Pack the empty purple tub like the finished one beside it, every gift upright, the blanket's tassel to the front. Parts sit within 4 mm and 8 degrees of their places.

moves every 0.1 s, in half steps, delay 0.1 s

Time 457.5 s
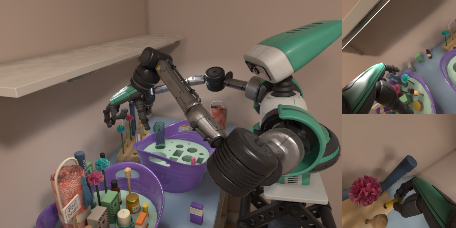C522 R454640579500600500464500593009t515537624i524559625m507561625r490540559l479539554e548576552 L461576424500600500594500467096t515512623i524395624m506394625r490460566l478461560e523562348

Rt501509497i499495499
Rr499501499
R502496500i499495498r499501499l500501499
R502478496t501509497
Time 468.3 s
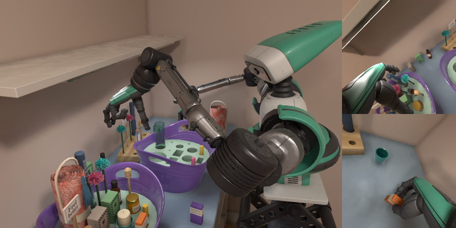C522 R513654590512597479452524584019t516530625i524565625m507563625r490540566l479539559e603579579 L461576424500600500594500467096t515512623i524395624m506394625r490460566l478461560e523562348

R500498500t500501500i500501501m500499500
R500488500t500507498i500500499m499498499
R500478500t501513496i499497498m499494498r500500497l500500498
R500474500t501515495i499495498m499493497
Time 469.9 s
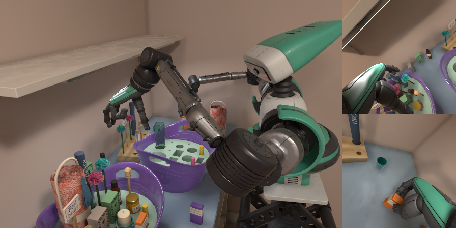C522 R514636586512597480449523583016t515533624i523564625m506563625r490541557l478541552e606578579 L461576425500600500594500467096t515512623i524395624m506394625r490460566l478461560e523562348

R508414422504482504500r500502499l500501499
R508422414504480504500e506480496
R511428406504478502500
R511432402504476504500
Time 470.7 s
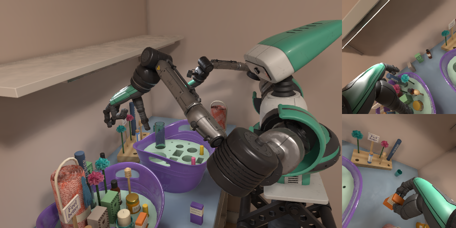C522 R518607550510599489425514565016t515533624i524564625m506563625r490543556l478542551e607571578 L461576424500600499594500467096t515512623i524395624m506394625r490460566l478461560e523562348

R507438400504474504500e469452488
R505446396504476504500e465444484
R503464394504476504500
R504490388502478504500
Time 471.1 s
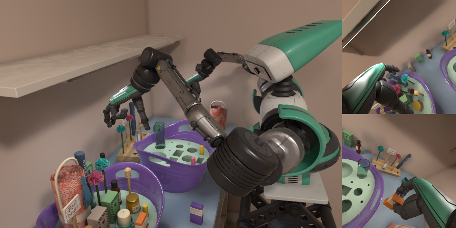C522 R519595527508600496414509550016t515533624i524564625m506563625r490543556l478542551e599560575 L462576424500600499594500467096t515512623i524395624m506394625r490460566l478461560e523562348

R504512386502478504500
R506526388502480504500
R506534390502482504500e434458465
R506540390502484504500e428458458
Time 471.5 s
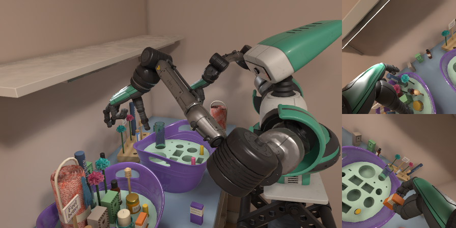C522 R520598508506600498408506538016t515533624i524564625m506563625r490543556l478542551e590554571 L461576425500600499594500467096t515512623i524395624m506394625r490460566l478461560e523562348

R507546394500488502500e423460446
R507554398
R505562410
R504572422
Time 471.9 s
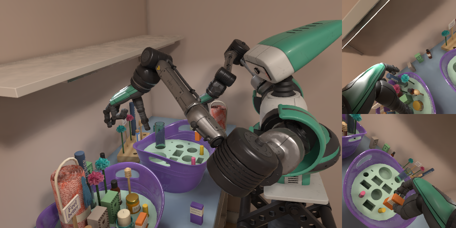C522 R521608487505600500405505532016t515533624i524564625m506563625r490543556l478542551e574546561 L461576424500600499594500467096t515512623i524395624m506394625r490460566l478461560e523562348

R505570446
R504556470500498502500
R503536490e481504483
R500516498
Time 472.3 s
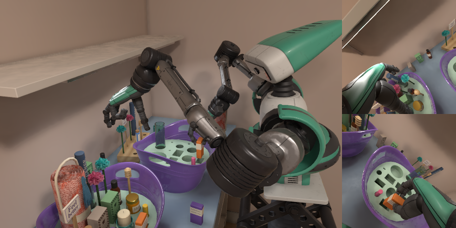C522 R522622477504600500405504532016t515533624i524564625m506563625r490543556l478542551e559546549 L461576424500600500594500467096t515512623i524395624m506394625r490460566l478461560e523562348

hold
R500498500
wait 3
R502498502
hold
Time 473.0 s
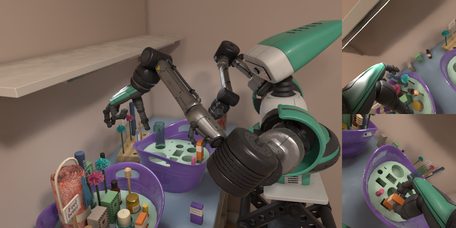C522 R522623477504600500405504531016t515533624i524564625m506563625r490543556l478542551e559546549 L461576424500600500594500467096t515512623i524395624m506394625r490460566l478461560e523562348

hold
hold
R500502500498504502500
R500506502496508504500
R502512502
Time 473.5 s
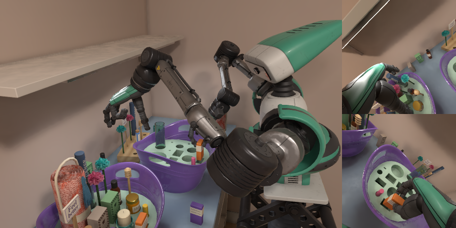C522 R522623477503600499406503533016t515533624i524564625m506563625r490543556l478542551e559546549 L461576424500600500594500467096t515512623i524395624m506394625r490460566l478461560e523562348

R500516502
R500520500
R500524500
R500532500
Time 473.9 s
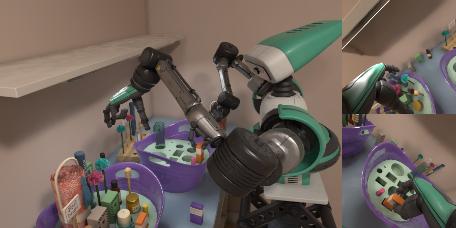C522 R522627477502600498406503535016t515533624i524564625m506563625r490543556l478542551e558547549 L461576424500600500594500467096t515512623i524395624m506394625r490460566l478461560e523562348

R502538500
R502532500
R500522500
hold
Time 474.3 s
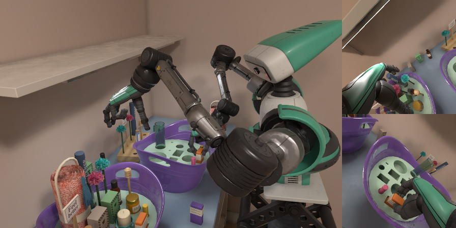C522 R522633477502600498406503535016t515533624i524564625m506563625r490543556l478542551e554550548 L461576424500600500594500467096t515512623i524395624m506394625r490460566l478461560e523562348

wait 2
R500500500t501505499i500497500m500496499
Rt500501500i500499500m500499500
Rt500499500i500501500m500501500
Rt500499500i500502500m500502500
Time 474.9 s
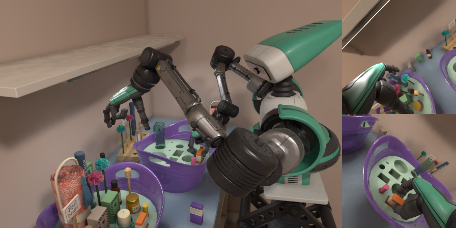C522 R522634477502600498406503535017t515532624i524564625m506563625r490543556l478542551e554551548 L461576424500600500594500467096t515512623i524395624m506394625r490460566l478461560e523562348

Rt500498500i500503500m500503500
Rt500497500i500503500m500503500
Rt500494500i500504500m500505500r500499504l501498502
Ri500502500l500499502
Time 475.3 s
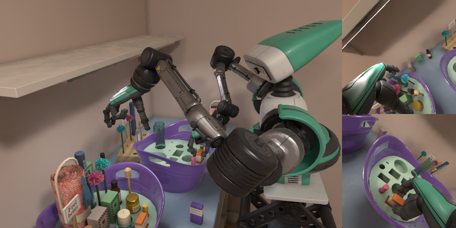C522 R522634477502600498406503535023t515529624i524567625m506566625r490543556l478542551e554551548 L461576424500600500594500467096t515512623i524395624m506394625r490460566l478461560e523562348

Rt500496500r500498507l500499504
Rl500499503
R502488500i500501500r500500503l501497504e506490496
R502466500r500500502l501498503e516482503
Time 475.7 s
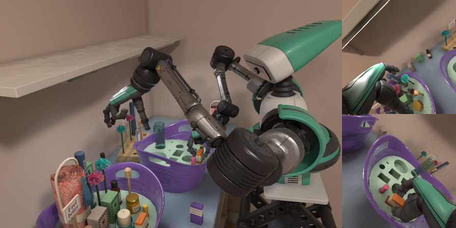C522 R522634477502600498406503535030t515524624i524569625m506570625r490541563l478540555e554551548 L461576424500600500594500467096t515512623i524395624m506394625r490460566l478461560e523562348

R500442506t500495500i500505500m500505500r500500502l501499504e531476516
R497424520t500489500i500510500m500510500e549476530
R496422546500504500500t500487500i500513500m500513500r500500502
R494430576500508500500t500490500r500499501
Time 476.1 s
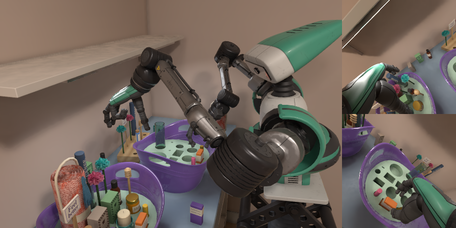C522 R521622480502600498406503535043t515518624i524576626m506576625r490541565l479539559e560547551 L461576424500600500594500467096t515512623i524395624m506394625r490460566l478461560e523562348

R495446598502516500500i500505500
R494460610502522500500
R494472614502526500500e583528554
R494480616502530500500e582532550
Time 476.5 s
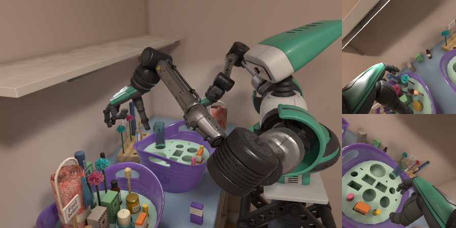C522 R520612499502600498411502546058t515511624i524583625m506583625r490540566l479539559e576549564 L461576425500600500594500467096t515512623i524395624m506394625r490460566l478461560e523562348

R498486618502532500500e574536538
R500490618502534500500e568540533
R502496618502536500500e563542527
R506500618504538500500e557542523
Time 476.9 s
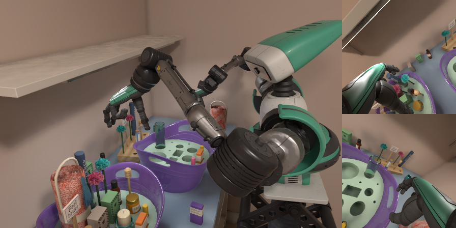C522 R520609526501600497425502567058t515511624i524583626m506583625r490540566l479539559e596559574 L461576424500600500594500467096t515512623i524395624m506394625r490460566l478461560e523562348

R510504619504538500500e555544519
R516508619504538500500
R522514617502538500500
R528520614502536500500
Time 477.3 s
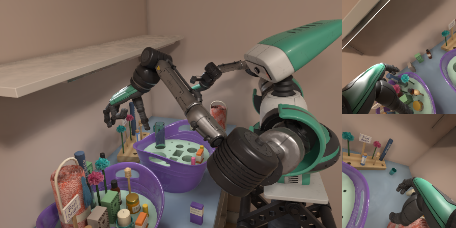C522 R522610547500600498442502582058t515511624i524583626m506583625r490540566l479539559e605566577 L461576424500600500594500467096t515512623i524395624m506394625r490460566l478461560e523562348

R532522612504536500500
R541528608504534500500
R549532605504532498500
R555536599502530500500
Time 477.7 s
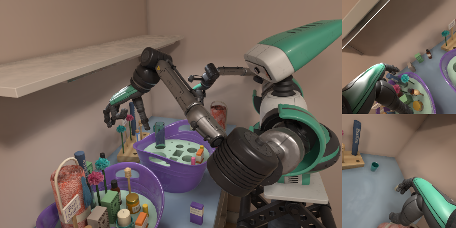C522 R529615569500600499463501593058t515511624i524583626m506583625r490540566l479539559e616577578 L461576424500600500594500467096t515512623i524395624m506394625r490460566l478461560e523562348

R559540593502526500500e561562481
R566544587502522500500e565562477
R570546584502514500500
R574548582502508498500
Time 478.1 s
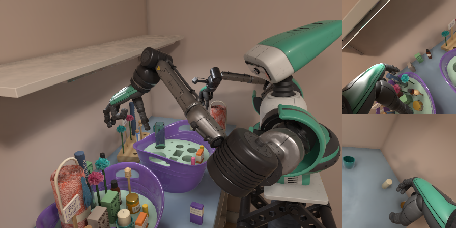C522 R542623587500600499480501598058t515511624i524583626m506583625r490540566l479539559e629590575 L461576425500600500594500467096t515512623i524395624m506394625r490460566l478461560e523562348

R574548578
R578550572e571548447
R579550568e563548445
R575548562
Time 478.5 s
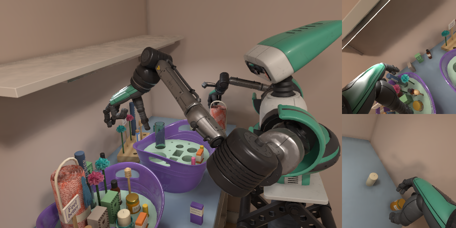C522 R557633603500600499481501598058t515511624i524583626m506583625r490540566l479539559e644600566 L461575424500600500594500467096t515512623i524395624m506394625r490460566l478461560e523562348

R563544553
R546532536
R527520521
R512508509
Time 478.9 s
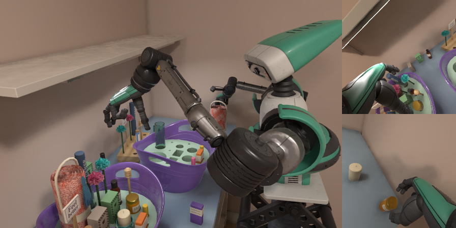C522 R569641612500600500481500598058t515511624i524583626m506583625r490540566l479539559e652605557 L462576425500600500594500467096t515512623i524395624m506394625r490460566l478461560e523562348

hold
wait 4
R498500498
hold
hold
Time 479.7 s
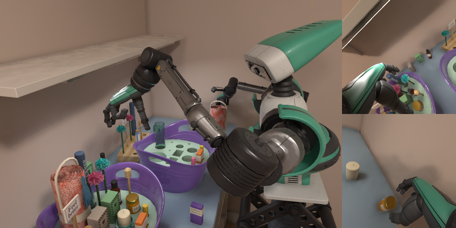C522 R569642613500600500482500598058t515511624i524583626m506583625r490540566l479539559e653605557 L461576424500600500594500467096t515512623i524395624m506394625r490460566l478461560e523562348

hold
R500516502
R500534502e500508496
R498550504
R498554504t500504500i500497500m500497500
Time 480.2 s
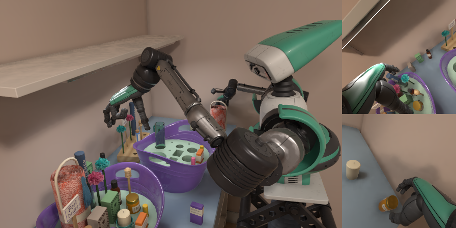C522 R569645613500600500481500598058t515511624i524583626m506583625r490540566l479539559e653606556 L461576424500600500594500467096t515512623i524395624m506394625r490460566l478461560e523562348

R498548502t500506500i500495500m500495500
R500536500t500506500m500495500
R500518500t500505500i500495500m500495500
R500506500t500504500i500495500m500495500
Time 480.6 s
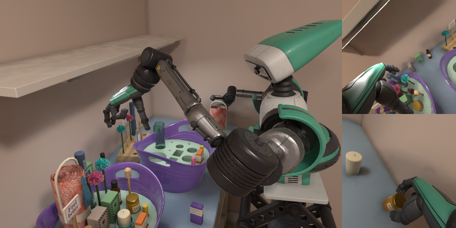C522 R569655614500600500482500598049t515515624i524579626m506579625r490540566l479539559e653606556 L461576425500600500594500467096t515512623i524395624m506394625r490460566l478461560e523562348

Rt500504500i500495500m500495500
Rt500504500i500494500m500495500
Rt500504500i500494500m500495500
Rt500504500i500494500m500495500
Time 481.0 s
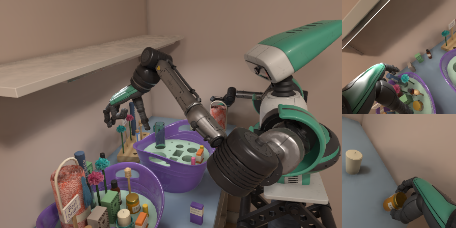C522 R569656614500600500482500598039t515519625i524574626m506574625r490540566l479539559e653606556 L461576424500600500594500467096t515512623i524395624m506394625r490460566l478461560e523562348

Rt500502499i500498499m500499499
R500498500t501510498i499496499m500497499r500501498l500501499
R500488500t501517496i499493498m500494497r500500497l500500497
R500478500t502518496i499491498m500492498l501500497
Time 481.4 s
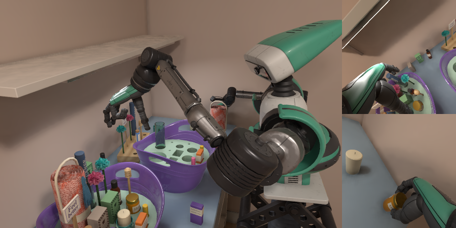C522 R569656614500600500482500598036t515520624i524572625m506572625r490540565l479539559e653606556 L461576424500600500594500467096t515512623i524395624m506394625r490460566l478461560e523562348

R500472500t501517496i499490498r500500497l501500497e500506498
R500474500m499492498r500500497l501501497
R500484500
Rr500500497l500500498
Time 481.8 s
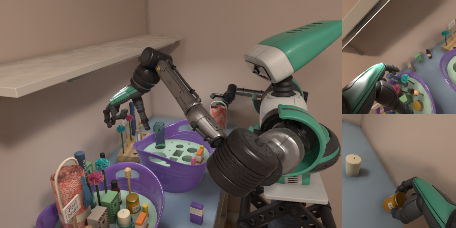C522 R569651614500600500482500598035t515521624i524571625m506571625r490540561l479540555e653606556 L461576424500600500594500467096t515512623i524395624m506394625r490460566l478461560e523562348

Rl500500498
hold
Rr500501498l500501498
R500486498
R498466498
R492440492r499501498l500501499
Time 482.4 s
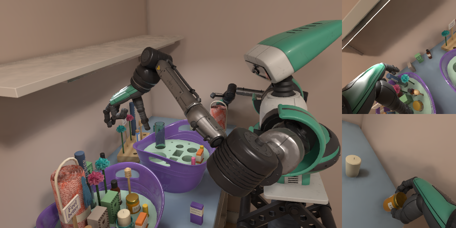C522 R569650614500600500482500598035t515521624i524571625m506571625r490541558l479540552e653606556 L461576425500600500594500467096t515512623i524395624m506394625r490460566l478461560e523562348

R483418479e487492515
R470408464e479494523
R458408452r500502499
R449416441
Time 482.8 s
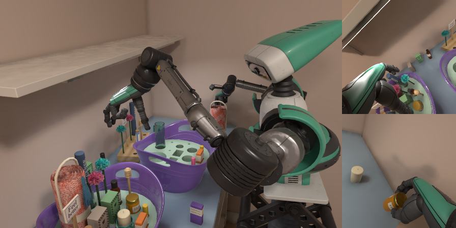C522 R566636610500600500482500598035t515521624i524571625m506571625r490542556l478541551e651605559 L462576425500600500594500467096t515512623i524395624m506394625r490460566l478461560e523562348

R443426433
R440438427
R438444423
R436448421
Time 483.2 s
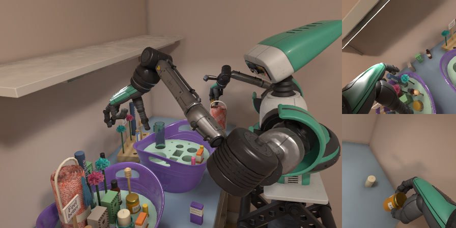C522 R555621597500600500482500598035t515521624i524571625m506571625r490543556l478541551e642598568 L461576425500600499594500467096t515512623i524395624m506394625r490460566l478461560e523562348

R436452419
R436456417
R438458415
R440460413
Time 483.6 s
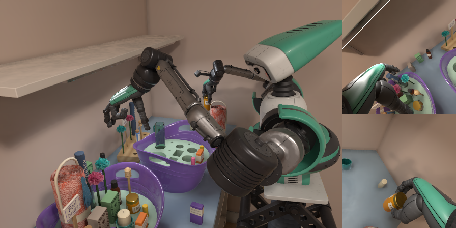C522 R542611581500600501482500598035t515521624i524571625m506571625r490543556l478541551e627586576 L461576425500600499594500467096t515512623i524395624m506394625r490460566l478461560e523562348

R445460409e414422508
R451462405
R457464402500500502500
R463472396e419428482
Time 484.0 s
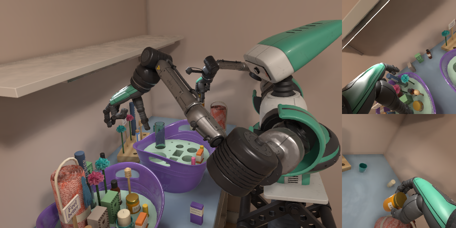C522 R531603562500600501482499598035t515521624i524571625m506571625r490543556l478541551e609570578 L461576425500600499594500467096t515512623i524395624m506394625r490460566l478461560e523562348

R469474392e426414468
R475478393500498500500e430408454
R477482391e435406443
R477490391e431420436
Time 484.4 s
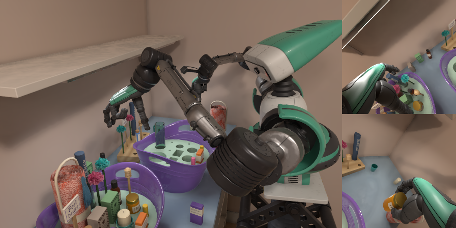C522 R524598541500600501482499598035t515521624i524571625m506571625r490543556l478541551e593554572 L461576425500600499594500467096t515512623i524395624m506394625r490460566l478461560e523562348

R478496389e432426426
R477508391e432438422
R477522395e430454422
R479542403e425478430
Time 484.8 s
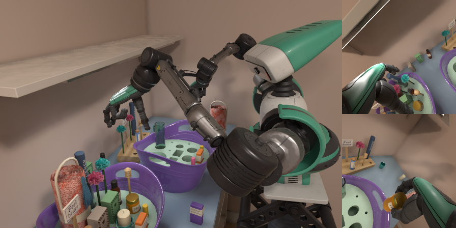C522 R520598519500600502481498598035t515521624i524571625m506571625r490543556l478541551e579538557 L461576424500600499594500467096t515512623i524395624m506394625r490460566l478461560e523562348

R482564417e425498438
R485582437e430514450
R490592459e440524463
R495582478
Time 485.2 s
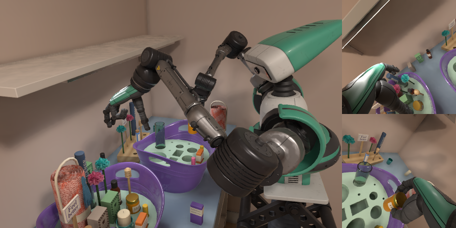C522 R516610502500600502481498598035t515521624i524571625m506571625r490543556l478541551e564536544 L461576424500600500594500467096t515512623i524395624m506394625r490460566l478461560e523562348

R499562490
R500536496
R502516500
hold
